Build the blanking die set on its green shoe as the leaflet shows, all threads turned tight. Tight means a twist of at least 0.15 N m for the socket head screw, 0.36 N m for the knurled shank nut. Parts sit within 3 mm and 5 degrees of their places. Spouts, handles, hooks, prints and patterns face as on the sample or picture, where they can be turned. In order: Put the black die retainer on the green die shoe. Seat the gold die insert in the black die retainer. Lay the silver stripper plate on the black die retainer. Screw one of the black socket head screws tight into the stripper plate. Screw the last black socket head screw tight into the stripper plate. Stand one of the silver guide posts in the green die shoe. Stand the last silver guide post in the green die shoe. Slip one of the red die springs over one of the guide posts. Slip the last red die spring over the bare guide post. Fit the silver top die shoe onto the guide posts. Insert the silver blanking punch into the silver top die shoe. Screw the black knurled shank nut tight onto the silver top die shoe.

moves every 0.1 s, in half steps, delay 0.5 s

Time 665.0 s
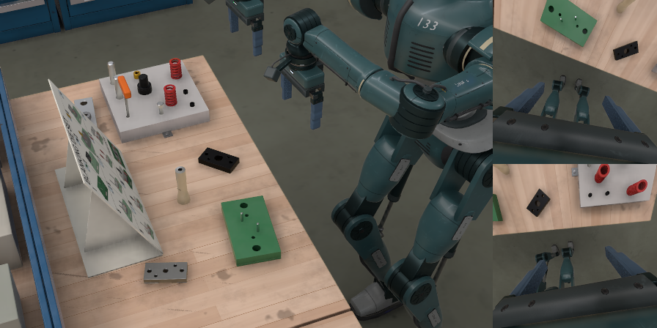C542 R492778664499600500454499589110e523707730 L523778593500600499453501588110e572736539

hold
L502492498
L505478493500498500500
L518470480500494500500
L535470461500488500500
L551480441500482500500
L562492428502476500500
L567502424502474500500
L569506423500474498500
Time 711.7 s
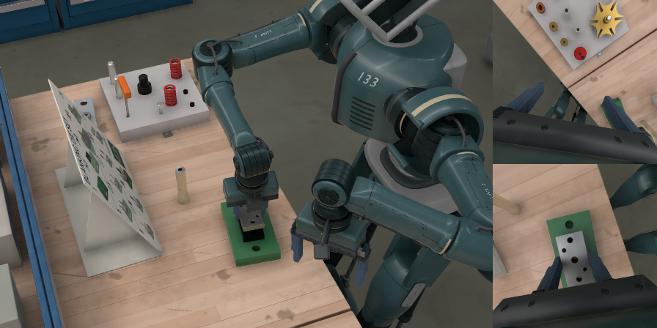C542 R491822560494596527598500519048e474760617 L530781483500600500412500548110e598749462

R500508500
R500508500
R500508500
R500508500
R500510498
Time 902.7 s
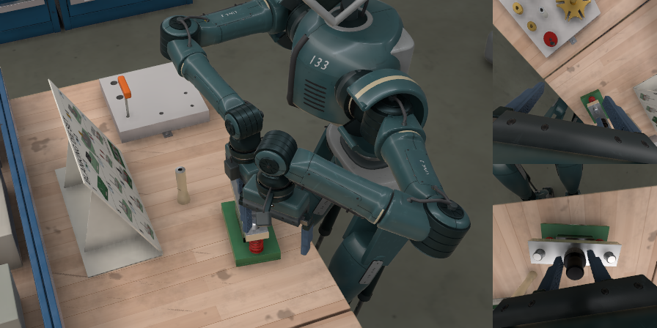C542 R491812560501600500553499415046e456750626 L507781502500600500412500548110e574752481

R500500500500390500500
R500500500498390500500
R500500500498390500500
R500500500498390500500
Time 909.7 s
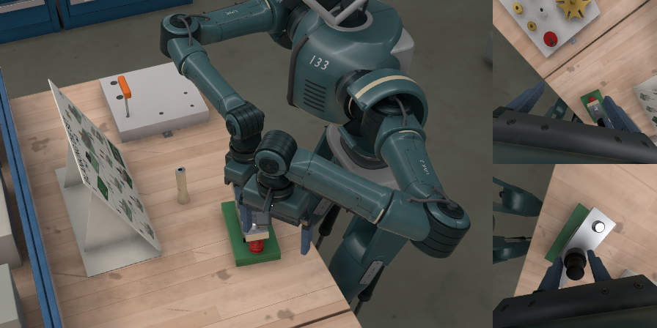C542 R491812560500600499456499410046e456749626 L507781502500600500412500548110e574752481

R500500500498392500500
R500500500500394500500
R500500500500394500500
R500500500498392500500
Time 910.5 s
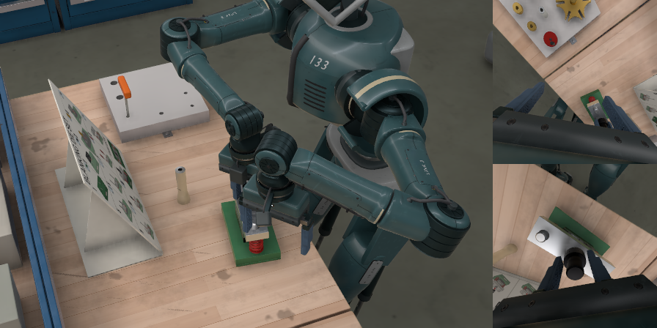C542 R491812560500600500594500466046e456752626 L507781502500600500412500548110e574752481

hold
R500500500500500500460
R500500500500502500460
R500500500500502500460
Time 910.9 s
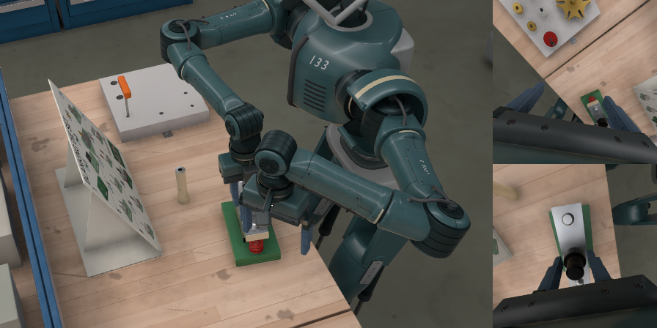C542 R491812560501600500594500535046e456753626 L507781502500600500412500548110e574752481

R500500500500500500490
R500500500500502500490
R500500500500532500490
R500500500500568500500
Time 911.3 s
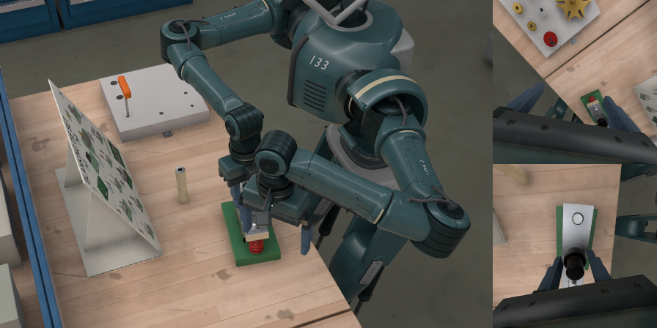C542 R491812560501600500588499547045e456753626 L507781502500600500412500548110e574752481

R500500500502588500500
R500500500502594500500
R500500500502594500500
R500500500502594500500
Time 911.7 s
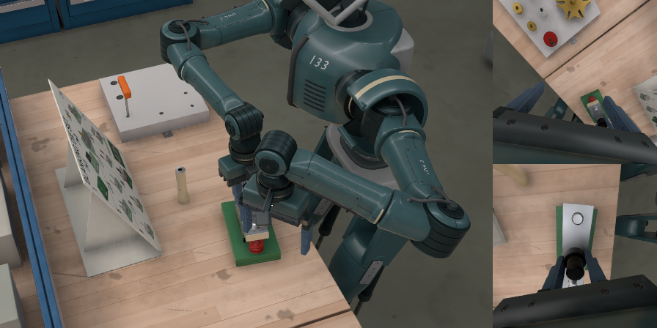C542 R491812560501600500589500546037e456753626 L507781502500600500412500548110e574752481

R500500500502594500500
R500500500504594498500
R500500500504594498500
R500500500502594498500
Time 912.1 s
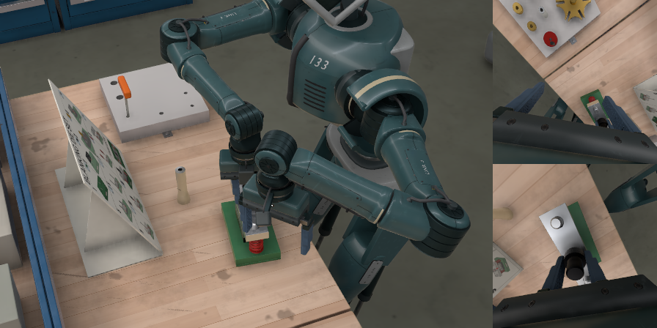C542 R491812560500600499599499489037e456752626 L507781502500600500412500548110e574752481

R502500500502582500500
R502500500502568500500
R502500500502560498500
R500500500502556498500
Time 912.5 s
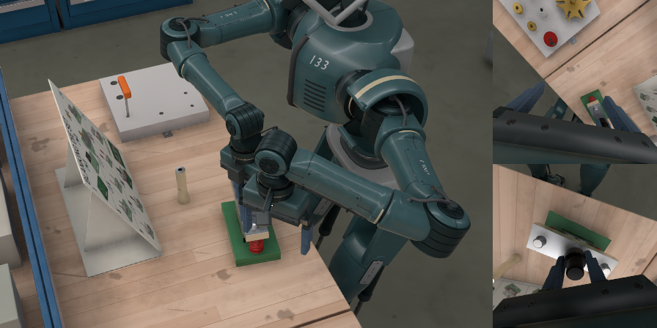C542 R491812560500600499563499422037e456751626 L507781502500600500412500548110e574752481

R500500500502540498500
hold
hold
R500500500500508500513
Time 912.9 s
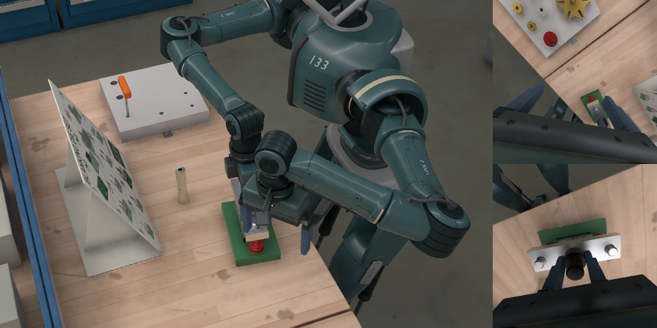C542 R491812560499600499517499401037e456750626 L507781502500600500412500548110e574752481

hold
hold
hold
hold
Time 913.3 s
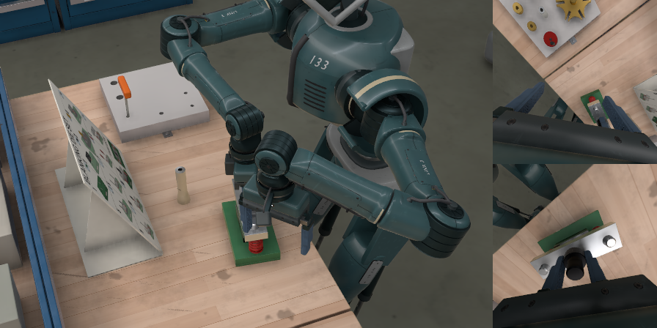C542 R491812560500600500492500400037e456750626 L507781502500600500412500548110e574752481

R500490500
R500476500
R500456500
R500438500
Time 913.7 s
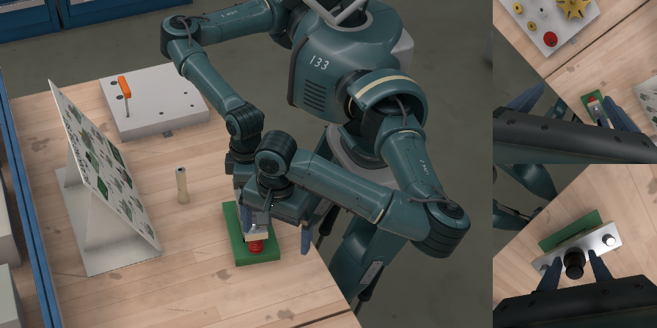C542 R491812560500600499489499401050e456750626 L507781502500600500412500548110e574752481

R498422504
R501414512
R509416533
R515428553
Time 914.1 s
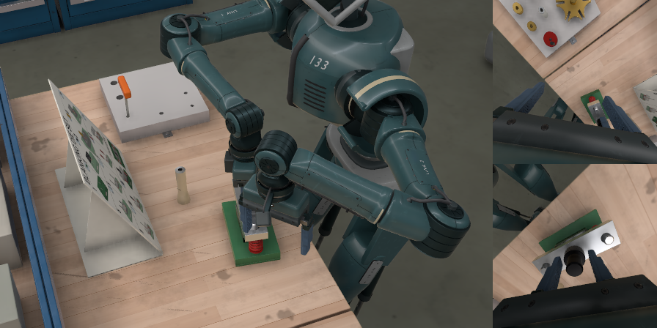C542 R491810560500600499489499401050e456748626 L507781502500600500412500548110e574752481

R516444561
R515456557
R512468543
R509480529
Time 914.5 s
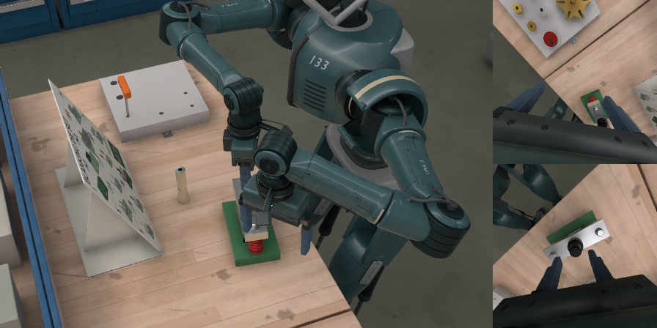C542 R491794561500600499489499401050e457740628 L507781502500600500412500548110e574752481

R505490516
hold
hold
hold
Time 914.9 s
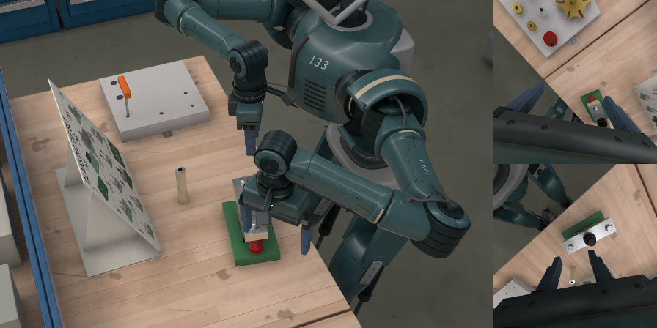C542 R495781573500600499489499401050e455733636 L507781502500600500412500548110e574752481

hold
hold
hold
hold
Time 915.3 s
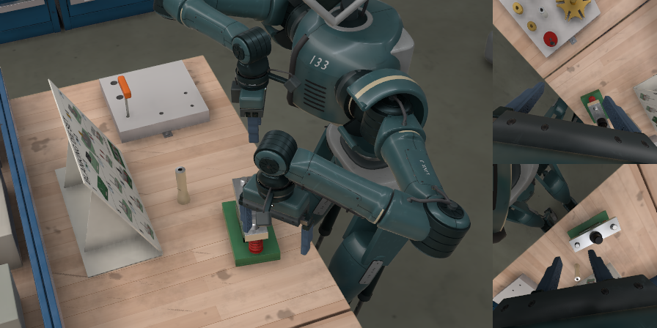C542 R496778577500600499489499401050e454732639 L507781502500600500412500548110e574752481

hold
hold
hold
hold
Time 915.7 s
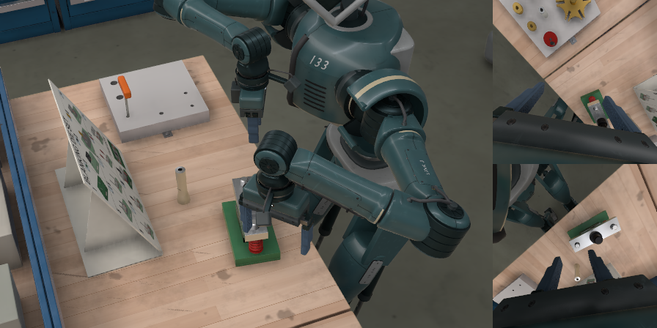C542 R496778577500600499489499401050e454732639 L507781502500600500412500548110e574752481

hold
hold
hold
hold
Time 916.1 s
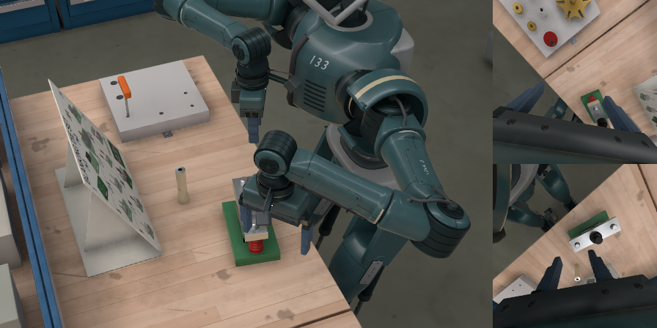C542 R496778577500600499489499401050e454732639 L507781502500600500412500548110e574752481

done
